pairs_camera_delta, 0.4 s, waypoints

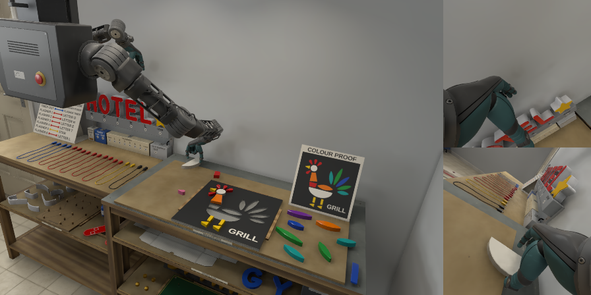R -149 60 1613, -7 92 39, -85 -26 46, 48, tips 15 4 124, 15 90 126, 7 44 74, -10 40 66. L -458 -417 1582, -7 92 38, -41 33 -85, 96, tips 15 12 123, 21 -106 124, 4 -106 125, -13 -107 122. Base. Camera 737, 7 -92 -38

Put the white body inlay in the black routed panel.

R: position x=-1 y=+15 z=+5 rotation rx=+0.3 ry=+0.1 rz=-0.4 grip=-11 thumb thumb_x=+0 thumb_y=+8 thumb_z=+0 index index_x=+0 index_y=-6 index_z=+0 middle middle_x=+0 middle_y=+0 middle_z=+0 ring ring_x=+0 ring_y=+0 ring_z=+0 | L: position x=+0 y=+0 z=+0 | base forward=+0 left=+0 turn_left=+0.0
